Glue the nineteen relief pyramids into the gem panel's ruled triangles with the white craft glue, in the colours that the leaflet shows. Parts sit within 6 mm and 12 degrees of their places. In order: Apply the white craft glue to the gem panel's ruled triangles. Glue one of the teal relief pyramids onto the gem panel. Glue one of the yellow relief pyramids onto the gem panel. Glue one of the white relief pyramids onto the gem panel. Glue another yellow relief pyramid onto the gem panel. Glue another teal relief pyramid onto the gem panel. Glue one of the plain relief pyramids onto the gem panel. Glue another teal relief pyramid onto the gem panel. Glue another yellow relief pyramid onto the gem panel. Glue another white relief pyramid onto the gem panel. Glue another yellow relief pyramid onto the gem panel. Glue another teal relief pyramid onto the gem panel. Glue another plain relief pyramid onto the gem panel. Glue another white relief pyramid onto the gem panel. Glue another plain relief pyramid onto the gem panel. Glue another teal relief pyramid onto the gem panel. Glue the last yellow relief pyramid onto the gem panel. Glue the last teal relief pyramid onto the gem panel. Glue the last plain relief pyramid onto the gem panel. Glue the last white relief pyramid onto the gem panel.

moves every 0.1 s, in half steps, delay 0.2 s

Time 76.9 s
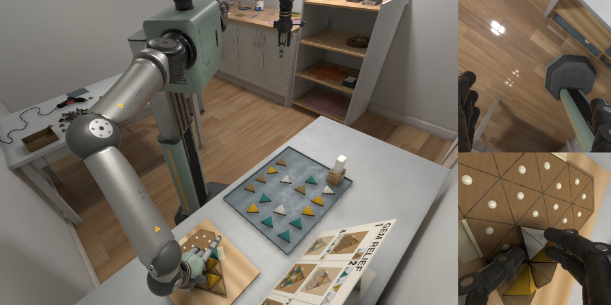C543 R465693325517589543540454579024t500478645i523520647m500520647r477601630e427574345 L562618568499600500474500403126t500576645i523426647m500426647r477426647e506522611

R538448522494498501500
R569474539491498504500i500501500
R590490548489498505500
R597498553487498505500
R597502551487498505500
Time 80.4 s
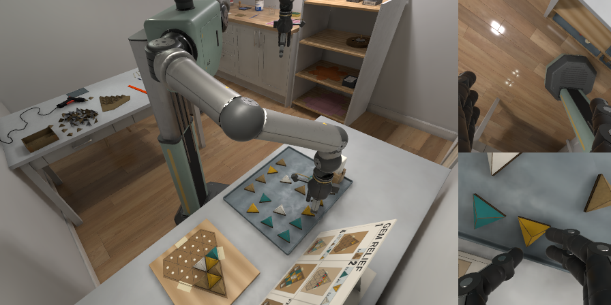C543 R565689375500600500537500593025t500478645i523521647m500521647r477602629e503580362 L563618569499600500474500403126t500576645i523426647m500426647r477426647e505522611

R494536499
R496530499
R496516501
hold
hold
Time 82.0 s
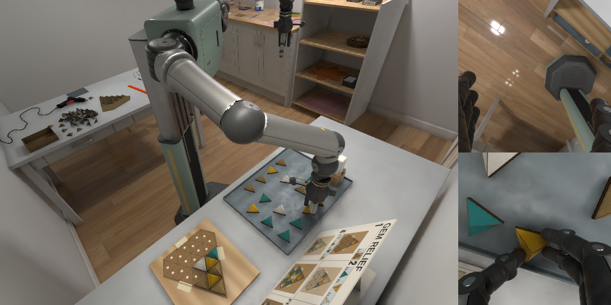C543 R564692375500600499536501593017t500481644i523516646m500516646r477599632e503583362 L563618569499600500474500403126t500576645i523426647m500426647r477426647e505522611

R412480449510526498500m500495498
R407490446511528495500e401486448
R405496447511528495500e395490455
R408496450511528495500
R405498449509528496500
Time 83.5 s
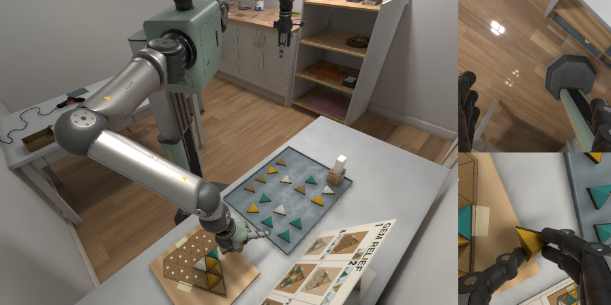C543 R494684337524596516587472541016t500482645i523516647m500516647r477592638e422571346 L563618569499600500474500403126t500576645i523426647m500426647r477426647e506522611

R405496449506528490500
R406496451503528489500
R408498452502528489500
R425510462502522491500
R449520475501516494500
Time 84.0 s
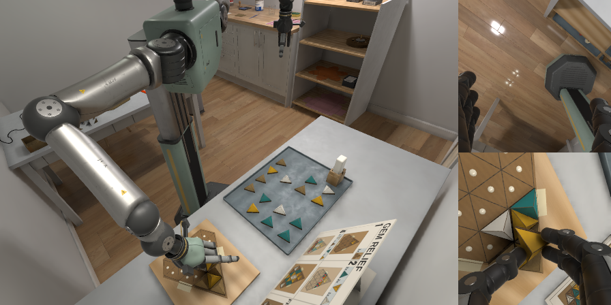C543 R469683323537592512591462516016t500482645i523516647m500516647r477592638e402568355 L562618568499600500474500403126t500576645i523426647m500426647r477426647e506522611

R472516486
R493504498500502500500
hold
hold
hold
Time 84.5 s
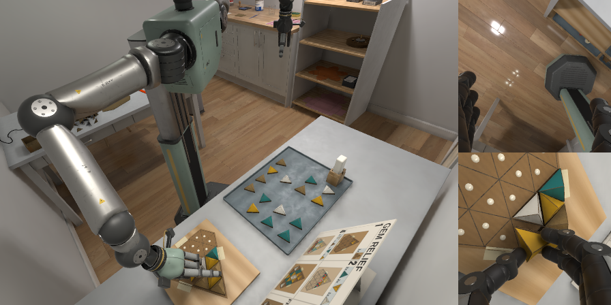C543 R460686318541591509591459507016t500482645i523516647m500516647r477592638e397569358 L562618568499600500474500403126t500576645i523426647m500426647r477426647e506522611

hold
hold
R499498502
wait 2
R499516502501504498500
R497534503505506497500e510522491
R496532501e513520493
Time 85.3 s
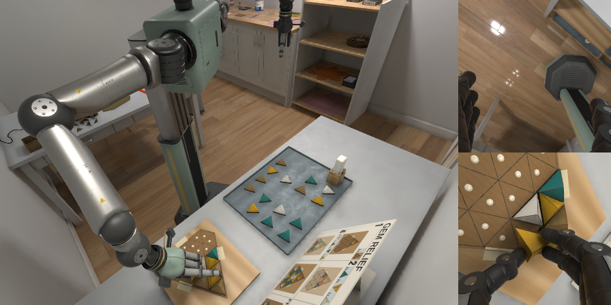C543 R460686318541591509591459506016t500482645i523516647m500516647r477592638e397569358 L563618569499600500474500403126t500576645i523426647m500426647r477426647e506522611

R498520500t500504499m500497499r500502498e507514496
R499510502t500501500i500499500m500499500r500501499e505506495
R499504502t500499500i500501500m500501500r500501500
hold
R499498502500502500500t500499500i500501500m500501500
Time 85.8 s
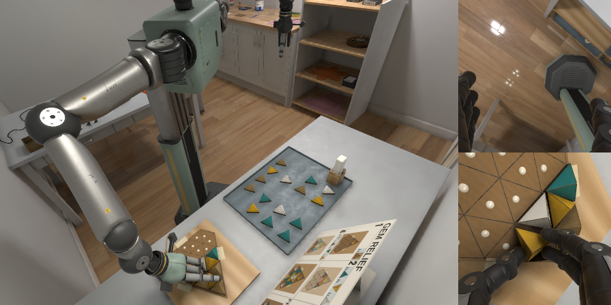C543 R460693318542590510590457503017t500481645i523516647m500516647r477589640e400573357 L562618568499600500474500403126t500576645i523426647m500426647r477426647e506522611

Rt500499500i500502500m500501500r500501499
Rt500497500i500503500m500503500
Rt500498500
Rr500505496
R499492502r500508494
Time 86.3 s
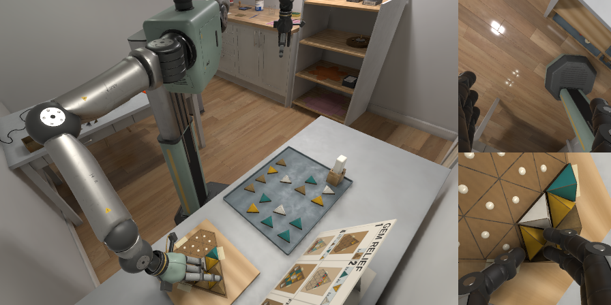C543 R460693318542590510590458503021t500479645i523519647m500518647r477591638e400573357 L562618568499600500474500403126t500576645i523426647m500426647r477426647e506522611

R499468502t500499500i500501500m500502500r500507495
R503446505498498500500r500506496
R528454524498486507500m500501500r500504497
R558474544497476511500
R579490555495470515500r500503498
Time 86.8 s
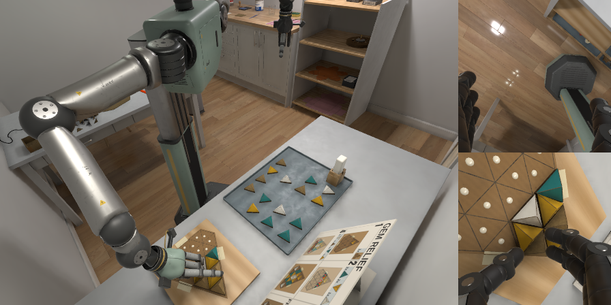C543 R461686319541591510591458504025t500478645i523521647m500521647r477600632e397570358 L562618568499600500474500403126t500576645i523426647m500426647r477426647e506522611

R580500557494468516500
R582504558494466516500
R578504559491468514500r500501499
R578502559491468513500
R578502559489468513500
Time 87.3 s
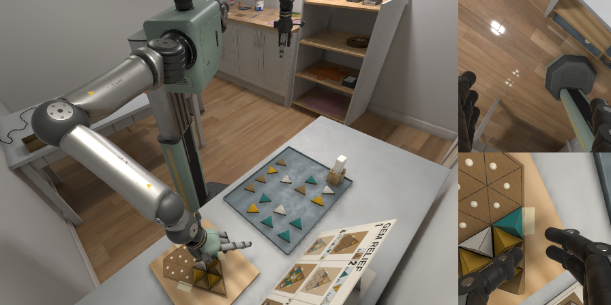C543 R482685333524596515590472533025t500478645i523521647m500521647r477601630e409569351 L563618568499600500474500403126t500576645i523426647m500426647r477426647e506522611

R580502561489468513500
R580502561489468513500
R580504559486470512500
R579504561486470512500e610518488
R579506563488472509500e618514496
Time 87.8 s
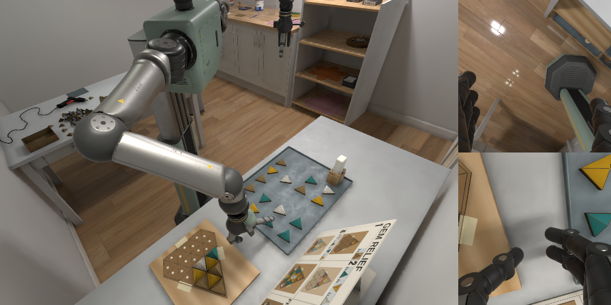C543 R503686349509599509578487561025t500478645i523521647m500521647r477601630e432573343 L563618569499600500474500403126t500576645i523426647m500426647r477426647e506522611

R582506560489476507500
R568508554493482506500
R553508543495488503500
R528504524
hold
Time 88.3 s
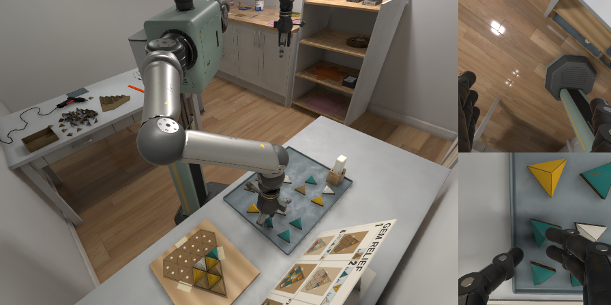C543 R524688364500600501564499577025t500478645i523521647m500521647r477601630e461578343 L563618569499600500474500403126t500576645i523426647m500426647r477426647e505522611

hold
R498498500
hold
R498508500
R494524501
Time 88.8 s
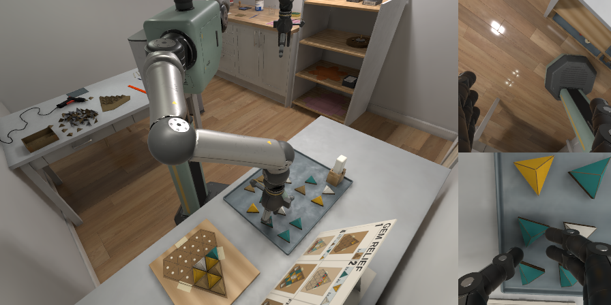C543 R526688366500600500563500578025t500478645i523521647m500521647r477601630e467579344 L562618569499600500474500403126t500576645i523426647m500426647r477426647e505522611

R494534501
R496534501
R498524500
hold
R498500500
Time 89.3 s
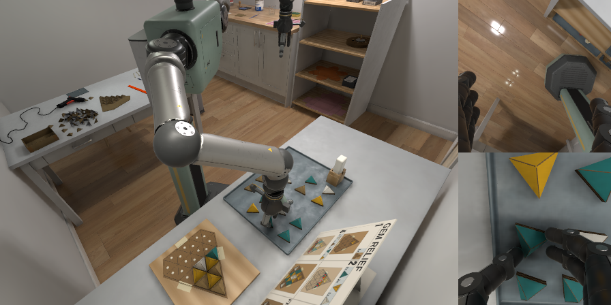C543 R526696366500600500563500578025t500478645i523521647m500521647r477601630e468582345 L563618569499600500474500403126t500576645i523426647m500426647r477426647e505522611

Rt500502500i500497500m500498500
Rt500506500i500494500m500494500
hold
Rt500503500i500498500m500498500
Rt500503499i500497499m500498499r500501499
Rt500505497i500496498m500496498r500498501
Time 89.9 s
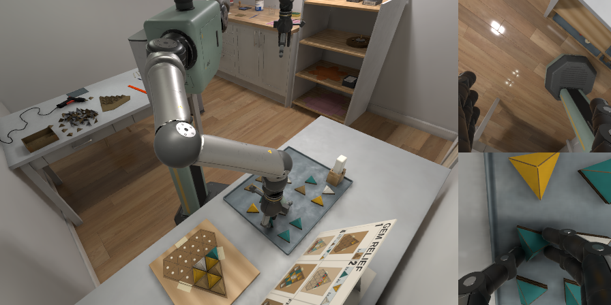C543 R526696366500600500563500578019t500481645i523517647m500518647r477601630e468582345 L563618569499600500474500403126t500576645i523426647m500426647r477426647e505522611

R498494500r500496503
R498468499500498500500t500507497i500494498m500495498r500496503
R490442494t500506499m500495499r500499501
R463446476505496497500t500506499r500501499
R436462456509494494500
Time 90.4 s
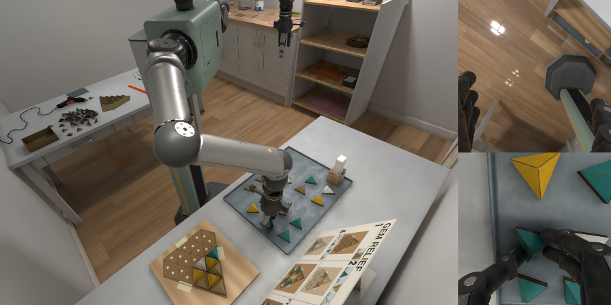C543 R526694366500600500562500578017t500482644i523516647m500517646r477594636e467581345 L563618569499600500474500403126t500576645i523426647m500426647r477426647e505522611

R419480443513494493500
R415490438515492492500r500498502
R412496435515492492500r500495503
R415496438513492495500
R413496439513492495500r500497502
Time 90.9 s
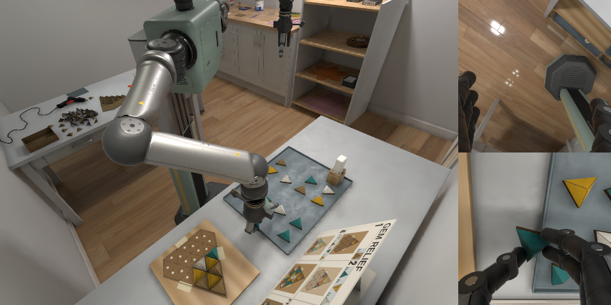C543 R509685354505599509558490581017t500482645i523516647m500517647r477595636e442575342 L562618569499600500474500403126t500576645i523426647m500426647r477426647e505522611

R413494437515492494500r500496502
R411494437515492494500m500495498r500496502
R411496437513492493500
R413496437513492493500e471502509
R415496438515490494500r500501500e491506504
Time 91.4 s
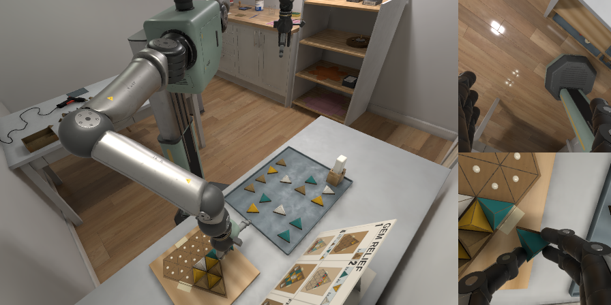C543 R486684337510597523551475583017t500482645i523516647m500517647r477587640e423571345 L563618569499600500474500403126t500576645i523426647m500426647r477426647e506522611

R415496438515490494500
R414500441514492497500r500502499
R431510453510494498500
R451520467508496498500
R476514485
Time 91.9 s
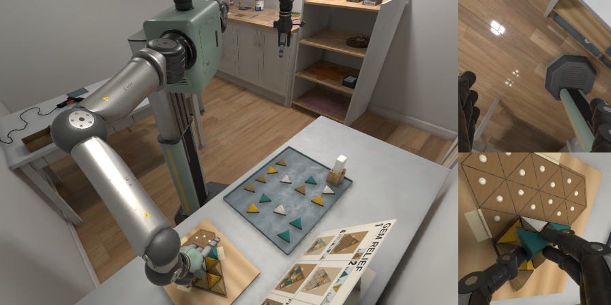C543 R463683321513592537542461582017t500482645i523516647m500517647r477588640e421572346 L562618568499600500474500403126t500576645i523426647m500426647r477426647e506522611

R493504496500498500500
hold
hold
R495516503500504500500
R493534504504506499500
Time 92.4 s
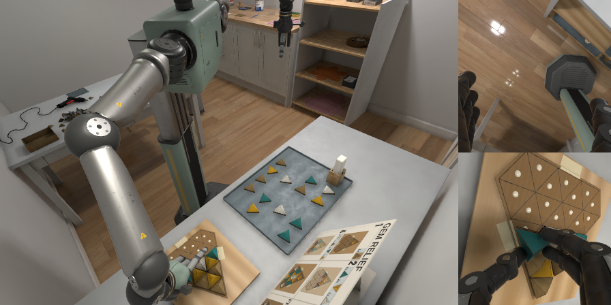C543 R456686316513590541540458581017t500482645i523516647m500517647r477588640e427574345 L563618568499600500474500403126t500576645i523426647m500426647r477426647e506522611

R495532503
R499520502t500505499i500496499m500496499
R499508502t500502500i500499500m500499500
R499502502t500499500i500501500m500501500
hold
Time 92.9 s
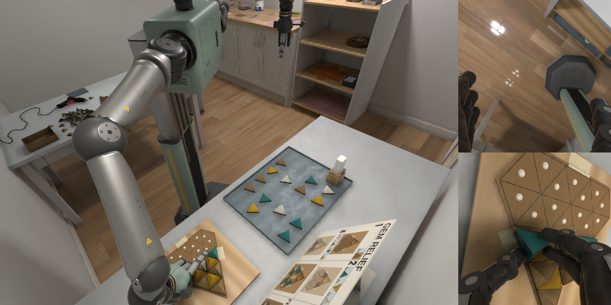C543 R456692316514590542542456580017t500482645i523516647m500517647r477588640e430576344 L563618568499600500474500403126t500576645i523426647m500426647r477426647e506522611

Rt500499500i500501500m500501500
Rt500498500i500501500m500501500
Rt500497500i500503500m500503500
Ri500504500m500503500
Ri500503500m500502500r500504497
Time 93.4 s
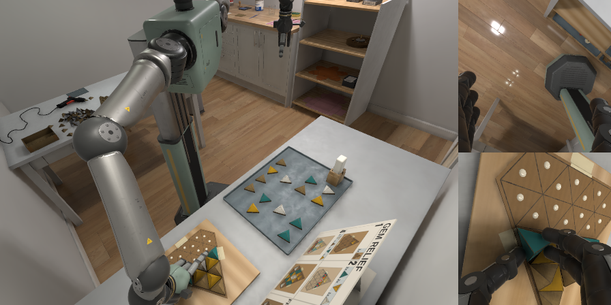C543 R456693316514590542542456580020t500481645i523517647m500518647r477588640e430576344 L562618568499600500474500403126t500576645i523426647m500426647r477426647e506522611

R499492502i500501500m500500499r500509494
R499466502t500499500i500501500m500501500r500511493
R505440511r500509493
R523452544494502501500m500501500r500506495
R543476578489502505500r500504497
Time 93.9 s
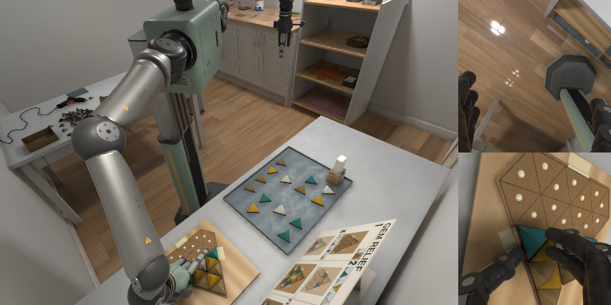C543 R456690316514590542542456580024t500478645i523521647m500520647r477596635e428575344 L563618568499600500474500403126t500576645i523426647m500426647r477426647e506522611

R555490594487502505500e444492522
R560496597487504505500e461500516
R563502600486504503500
R559504599487504505500
R557502599487504505500
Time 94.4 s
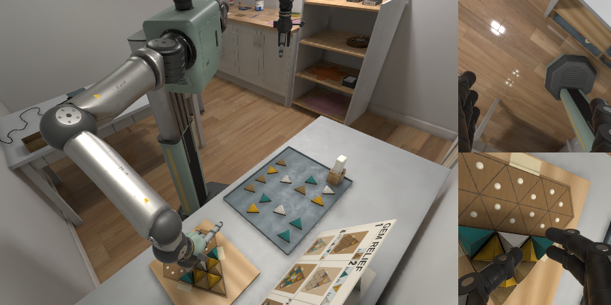C543 R468684335512594532545466583026t500478645i523521647m500521647r477602630e413570349 L562618569499600500474500403126t500576645i523426647m500426647r477426647e506522611

R559502599486502503500
R557502599486502503500
R558502597487504505500
R558502597487504505500
R559502599487502505500
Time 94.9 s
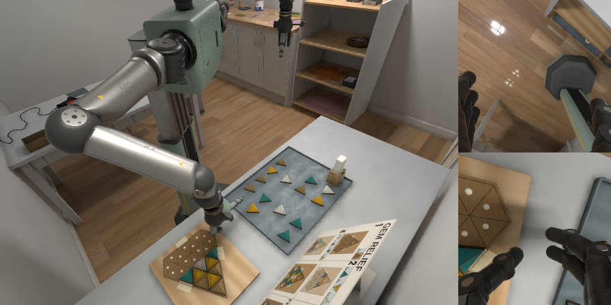C543 R484685361508598519549480585026t500478645i523521647m500521647r477603629e418571347 L562618569499600500474500403126t500576645i523426647m500426647r477426647e506522611

R556504598487502505500
R559504599489504505500e649522493
R556504598489504505500e658524507
R557506593489502505500e667524526
R547510585493502506500
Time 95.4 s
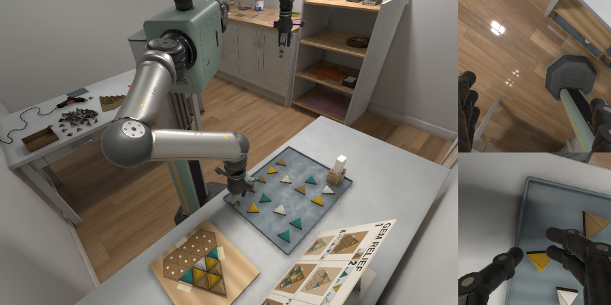C543 R500687387503600507552493585026t500478645i523521647m500521647r477603629e449577342 L563618569499600500474500403126t500576645i523426647m500426647r477426647e506522611

R539506567
R520504539498502500500
hold
hold
hold
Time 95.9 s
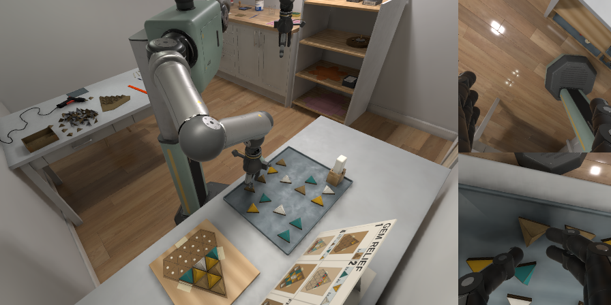C543 R513689406500600500554500584026t500478645i523521647m500521647r477603629e481583349 L563618569499600500474500403126t500576645i523426647m500426647r477426647e505522611

hold
hold
hold
R500500498
hold
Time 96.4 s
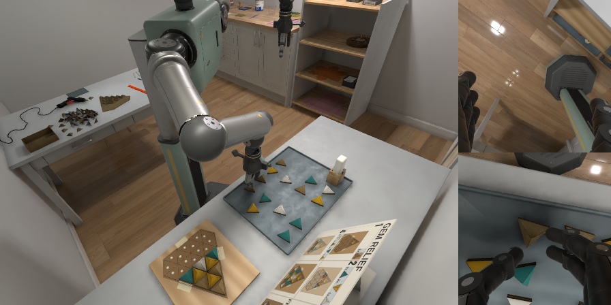C543 R513689406500600500554500584026t500478645i523521647m500521647r477603629e481583349 L563618569499600500474500403126t500576645i523426647m500426647r477426647e505522611

hold
hold
hold
R494516499500498500500
R492532500
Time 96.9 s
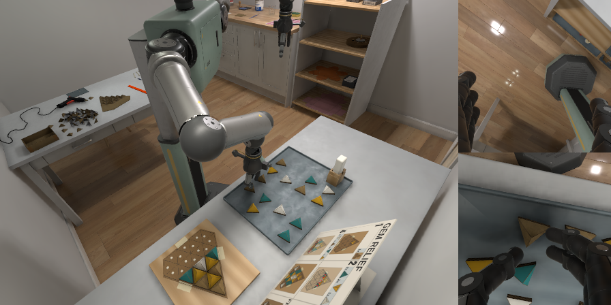C543 R513689406500600500554500584026t500478645i523521647m500521647r477603629e481583349 L563618569499600500474500403126t500576645i523426647m500426647r477426647e505522611

R494536501
R496530501
R498516500
hold
hold
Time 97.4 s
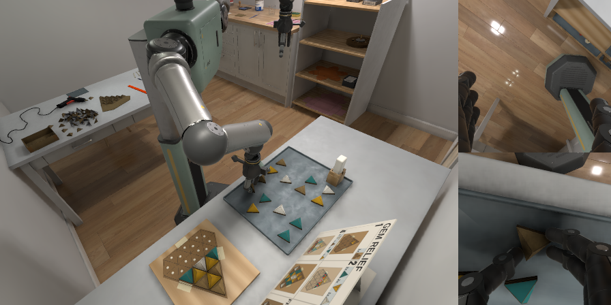C543 R512696406500600500553500585026t500478645i523521647m500521647r477603629e482587350 L563618569499600500474500403126t500576645i523426647m500426647r477426647e505522611

Rt500503499i500497499m500498500
Rt500506499i500494499m500495500
hold
Rt500505500i500495500m500495500
Rt500502500i500499500m500499500
Rt500505498i500497498m500497498r500496503
R498496499i500497498r500494505
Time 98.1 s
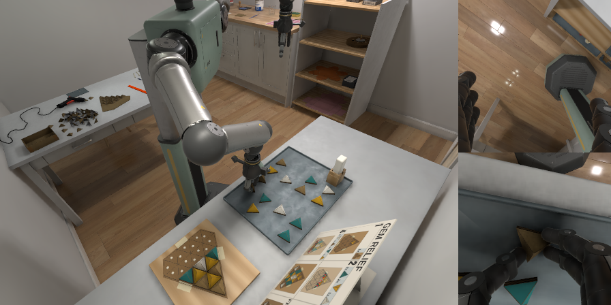C543 R512696406500600500553500585018t500482645i523517647m500517647r477603629e481587350 L563618569499600500474500403126t500576645i523426647m500426647r477426647e505522611

R498472499t500506498i500495499m500495499r500494505
R494446493i500495499r500494505
R478446470500498500500m500494499r500494505
R460462444500496500500r500494504
R447478426500496500500e400468469
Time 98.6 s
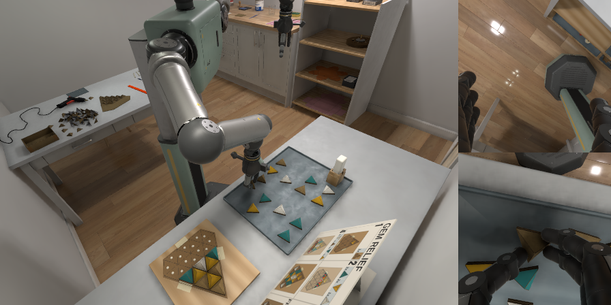C543 R511689405500600500553500585017t500483645i523517647m500517647r477596635e480584349 L563618569499600500474500403126t500576645i523426647m500426647r477426647e505522611

R443490417500494500500
R443496415500494500500r500498501
R441498417500496500500
R443496417500496500500
R444496419498494500500
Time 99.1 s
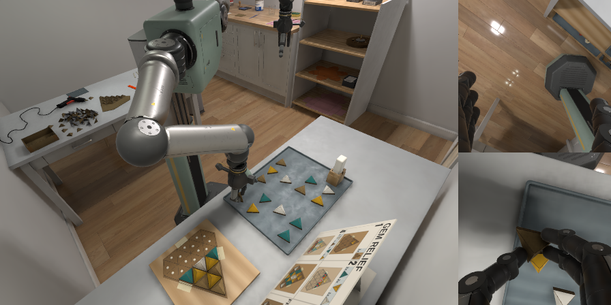C543 R497685384500600500549500587016t500483645i523516647m500517647r477590639e452577342 L562618569499600500474500403126t500576645i523426647m500426647r477426647e505522611

R443496417498494500500
R444496419500496500500
R443496417500496500500
R446498420498494500500e432494525
R456510437
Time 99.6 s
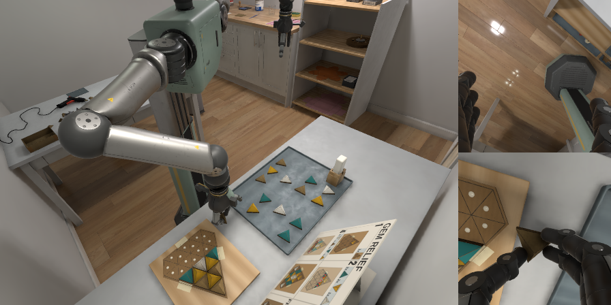C543 R481684362500600501545499589016t500483645i523516647m500517647r477589639e424572345 L562618569499600500474500403126t500576645i523426647m500426647r477426647e506522611

R469522456
R482516478498498500500
R494504493
hold
hold
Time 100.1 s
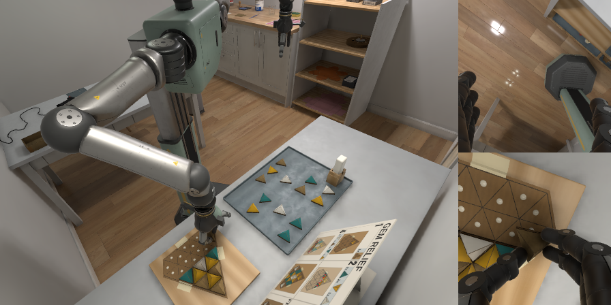C543 R473687349500600500542500591016t500483645i523516647m500517647r477589639e414571349 L563618568499600500474500403126t500576645i523426647m500426647r477426647e506522611

hold
hold
R499498502
R501498504502500500500
hold
hold
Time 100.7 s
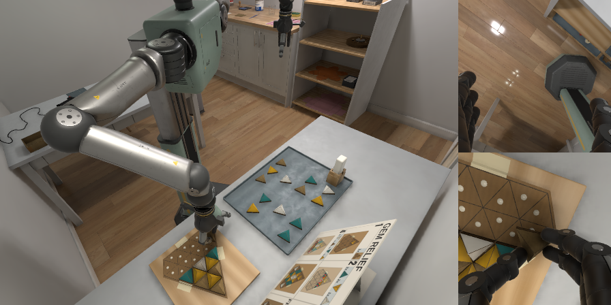C543 R473687349500600500542501591016t500483645i523516647m500517647r477589639e413571349 L562618569499600500474500403126t500576645i523426647m500426647r477426647e506522611

hold
R498516499503504497500
R495532497507506494500
R495530497
R498520500501502498500t500504499i500496499m500496499
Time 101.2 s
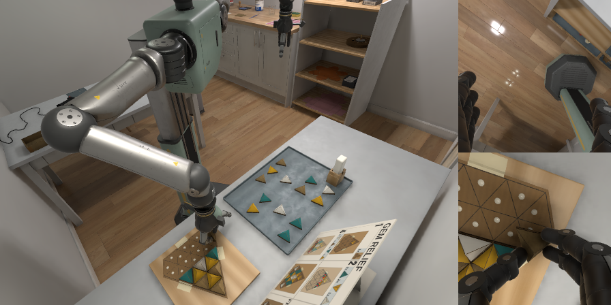C543 R473688349501600501543498590016t500483645i523516647m500517647r477589639e414571349 L562618569499600500474500403126t500576645i523426647m500426647r477426647e506522611

R499512502t500501500i500499500m500499500
Rt500499500i500501500m500501500
hold
R498498500t500499500i500501500m500501500
Rt500498500i500502500m500502500
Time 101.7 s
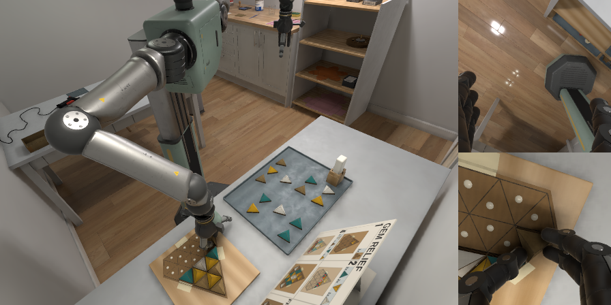C543 R473694349503600504545496589017t500482645i523517647m500517647r477589639e416572348 L563618569499600500474500403126t500576645i523426647m500426647r477426647e506522611

Rt500497500i500503500m500503500
hold
Rm500501500r500505497
R499494502r500509494
R500468502t500498500i500501500m500500499r500510493
R508444500500502500500r500508494
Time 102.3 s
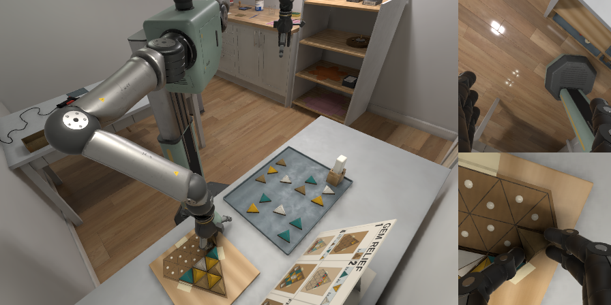C543 R473694349503600504545496589024t500479645i523520647m500521647r477590639e416572348 L563618569499600500474500403126t500576645i523426647m500426647r477426647e506522611

R540452503498508500500r500505495
R578474506499514502500r500503497
R602494506499516502500
R608504505499518502500r500504496
R608504505499518502500r500504496
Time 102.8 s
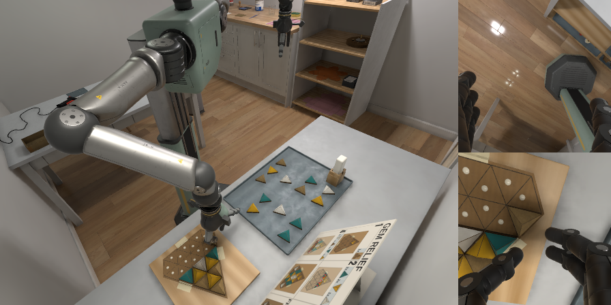C543 R482685349503600503550496587025t500477645i523521647m500521646r477600632e419572347 L562618569499600500474500403126t500576645i523426647m500426647r477426647e506522611

R604502506499518502500
R603502508498518500500e610508494
R601504509498516500500e612504502
R606504505498514500500
R602508504499512502500r500504496
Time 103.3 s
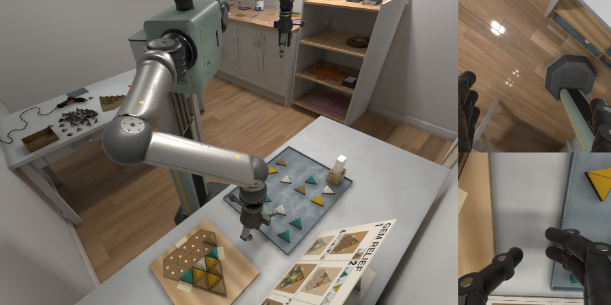C543 R511686350501600501564499577025t500477645i523521647m500521646r477598633e448575342 L563618568499600500474500403126t500576645i523426647m500426647r477426647e506522611

R590510505498508500500
R569508506500506500500
R538502503
Rr500504496
hold
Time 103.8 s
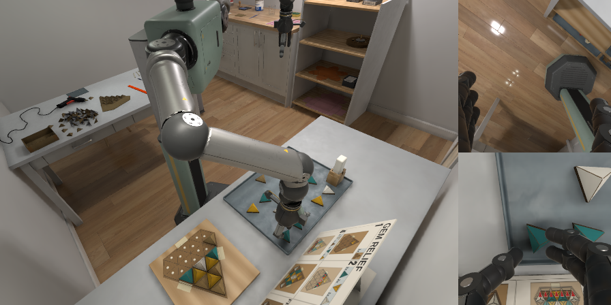C543 R537689351499600500571501570026t500477645i523521647m500521646r477598633e474578346 L563618569499600500474500403126t500576645i523426647m500426647r477426647e505522611

hold
hold
Rr500504496
R500500500
R498500499
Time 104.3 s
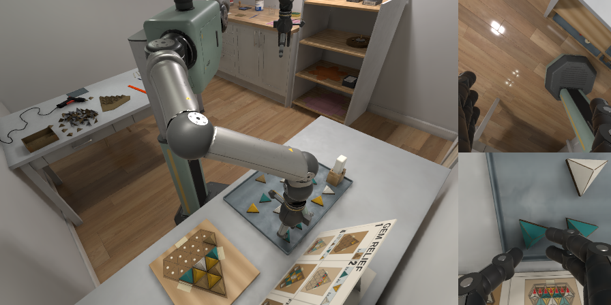C543 R538688351499600500572500570026t500477645i523521647m500521646r477598633e476578347 L562618569499600500474500403126t500576645i523426647m500426647r477426647e505522611

hold
Rr500504496
R498498500
hold
R500508500
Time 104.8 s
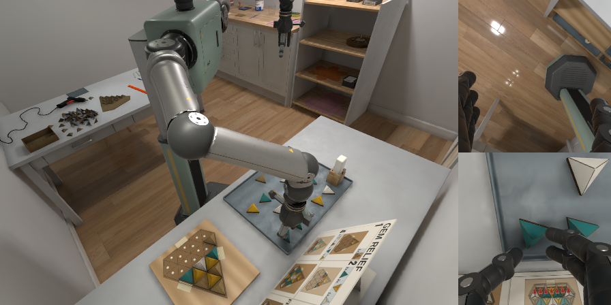C543 R538689351499600500572500570026t500477645i523521647m500521646r477597634e476578347 L562618569499600500474500403126t500576645i523426647m500426647r477426647e505522611

R498524500498500499500
R496534501r500504497
R498532500
R498522500
R498510500r500504496
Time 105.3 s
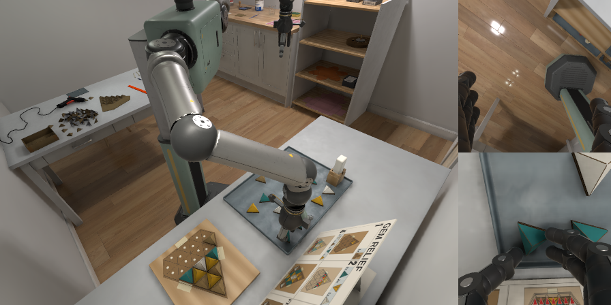C543 R539694351500600499572501570026t500477645i523521647m500521646r477598633e477580347 L563618569499600500474500403126t500576645i523426647m500426647r477426647e505522611

hold
Rr500504497
Rt500504500i500496500m500497500r500503497
Rt500505500i500494500m500496500
Rt500505500m500496500
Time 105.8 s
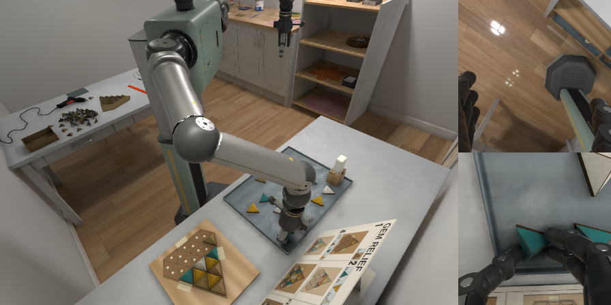C543 R539696351500600499572501570025t500477645i523521647m500521646r477600631e478582348 L563618569499600500474500403126t500576645i523426647m500426647r477426647e505522611

Rt500505500i500496500m500496500
Rt500502499i500498499m500499500
Rt500505498i500496498m500498499r500497503
R498484500m500497499r500494505
R496454501t500506498i500495499m500496499
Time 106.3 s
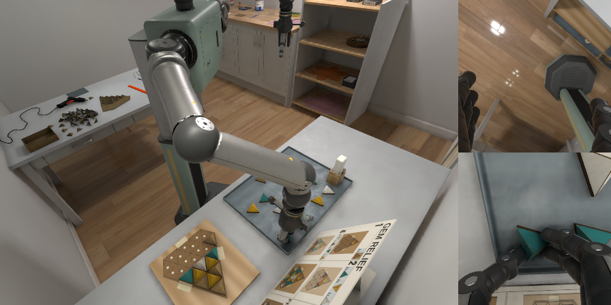C543 R539696351500600499572501570018t500481645i523517647m500517647r477602629e478582348 L563618569499600500474500403126t500576645i523426647m500426647r477426647e505522611

R477440497503506497500r500494505
R440452490509516494500r500494505e422472476
R412470484512524491500i500495498m500495498r500493505
R397484482514528488500r500495503
R395492482513528487500r500499501
